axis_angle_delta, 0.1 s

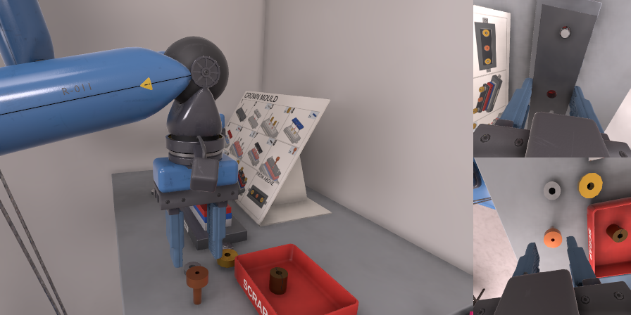R 362 -208 942, 0 0 -100, 100 0 0, 41. L 445 37 967, 6 0 -100, -100 0 -6, 54. Base. Camera 268 -539 1159, 39 88 -26, 92 -40 3

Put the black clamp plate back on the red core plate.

right position: -0.1 -0.1 0.0; rotation: 0.84 -0.54 0.00 0.1
left position: -0.1 -0.3 -0.2; rotation: -0.59 0.32 0.74 0.6; gripper: 4.0
base: 0.0 0.0 0.0
